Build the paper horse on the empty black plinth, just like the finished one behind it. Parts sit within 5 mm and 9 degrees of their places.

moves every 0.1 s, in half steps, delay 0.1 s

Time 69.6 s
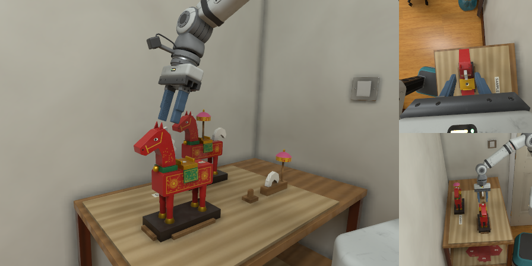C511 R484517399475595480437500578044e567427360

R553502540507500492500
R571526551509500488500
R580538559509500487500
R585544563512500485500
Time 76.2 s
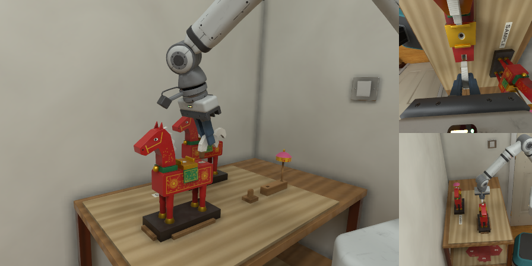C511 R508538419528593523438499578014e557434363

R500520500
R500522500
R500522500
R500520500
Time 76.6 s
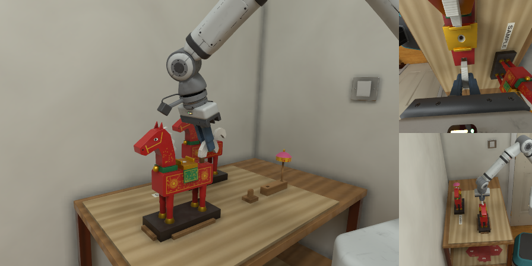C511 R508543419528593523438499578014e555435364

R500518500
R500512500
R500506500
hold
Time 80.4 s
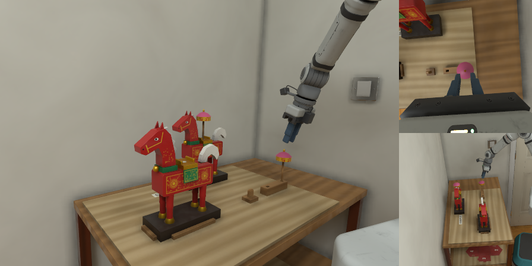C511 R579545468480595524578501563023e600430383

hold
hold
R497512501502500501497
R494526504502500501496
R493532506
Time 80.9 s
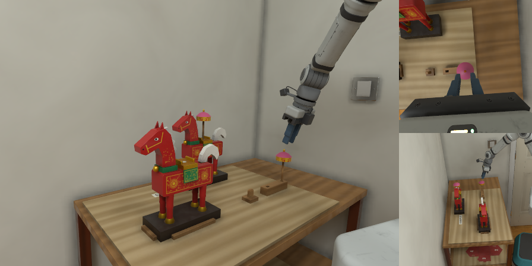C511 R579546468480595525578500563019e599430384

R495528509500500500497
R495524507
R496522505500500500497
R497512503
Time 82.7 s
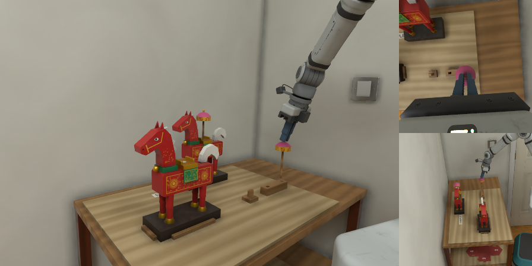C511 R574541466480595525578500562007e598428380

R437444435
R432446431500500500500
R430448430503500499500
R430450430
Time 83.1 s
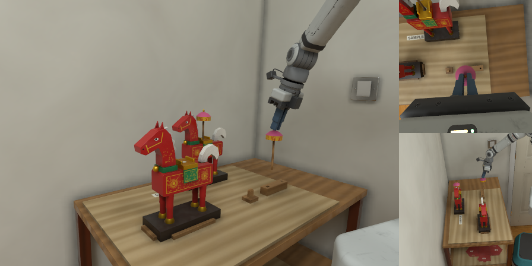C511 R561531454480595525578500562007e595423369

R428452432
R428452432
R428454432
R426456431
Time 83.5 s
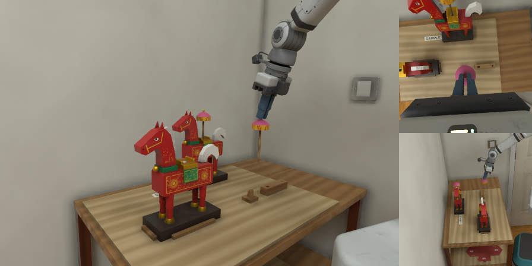C511 R546520439481595526578499562007e594418355

R423456432502500501500
R423458434
R421460433
R418462434
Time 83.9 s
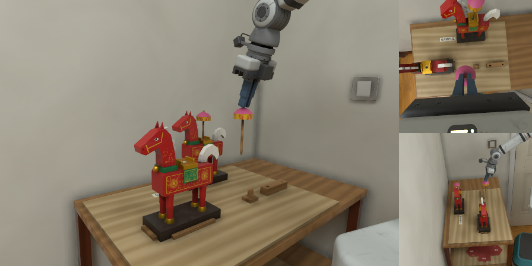C511 R529511424481594527578498562007e595417346

R416466435
R415470437
R412476440502498501500
R409486448
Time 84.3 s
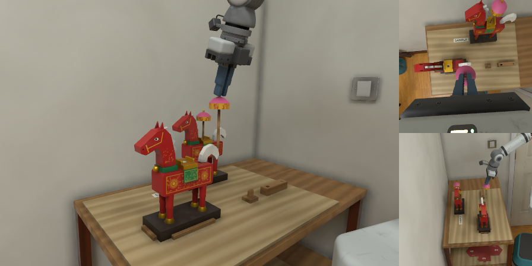C511 R509503409481594528578497562007e591417343

R413506464
R425524484
R450532502
R476530508
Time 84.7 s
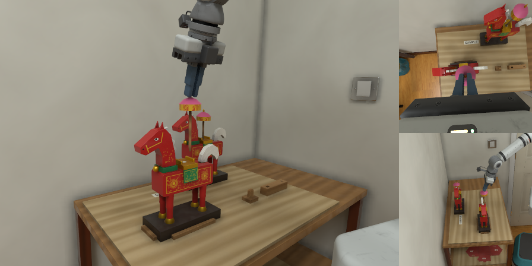C511 R493507405481594528578497563007e580420346

R493518506
hold
hold
hold
R500508500
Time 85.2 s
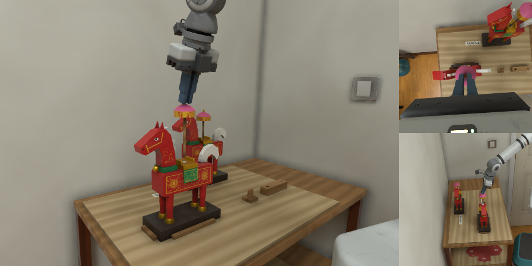C511 R492509406481594528578498563007e578420347

R500518500499500502500
R500524500
R502524501
R502524501
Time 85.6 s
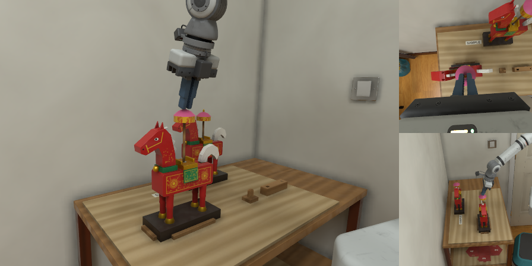C511 R492514406480594527578498563007e577421348

R500524500
R500524500
R501522498
R501516496502500501500
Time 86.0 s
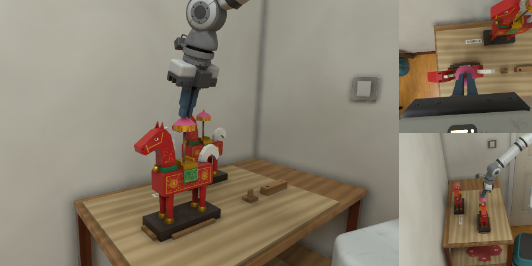C511 R492519406480594527578498563007e575421349

R504510495
R503506497504500501500
R503504499
hold
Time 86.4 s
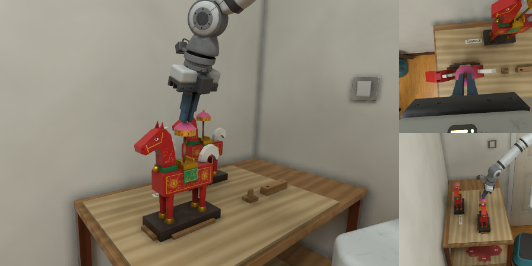C511 R492521405479593529578498562007e575421349

hold
hold
R500500500500500500526
hold
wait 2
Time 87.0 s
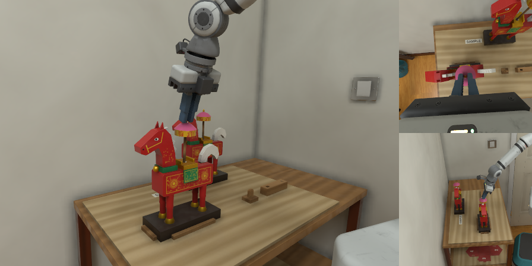C511 R493521405479593529578498562014e575421349

hold
hold
hold
hold
R505482493
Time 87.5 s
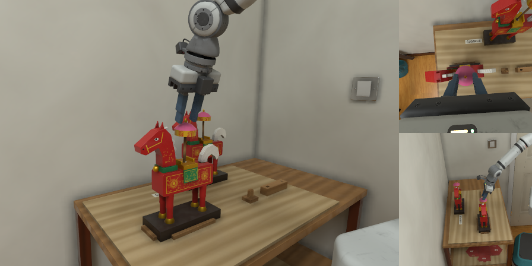C511 R493521405479593529578498563033e575421349

R509462488500500500520
R513440483
R513428483
R510420485
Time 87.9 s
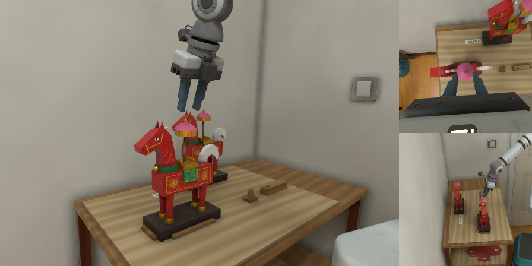C511 R494512403479593530578498563039e580419346

R510420485
R509446487
R507476492
R503494497
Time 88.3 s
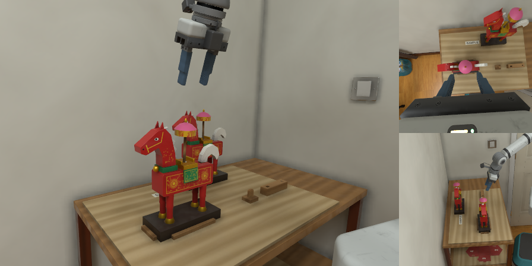C511 R497498399479593529578498563053e588417341

hold
hold
hold
hold
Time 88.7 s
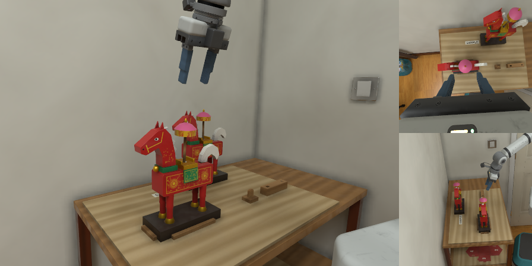C511 R497498399479593529578498563053e588417341

hold
hold
hold
hold
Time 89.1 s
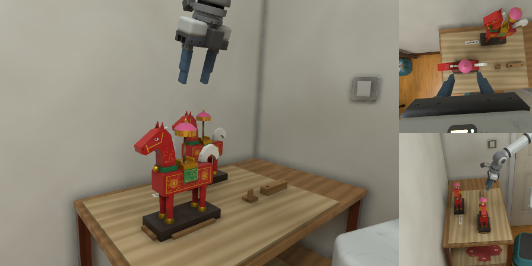C511 R497498399479593529578498563053e588417341

done
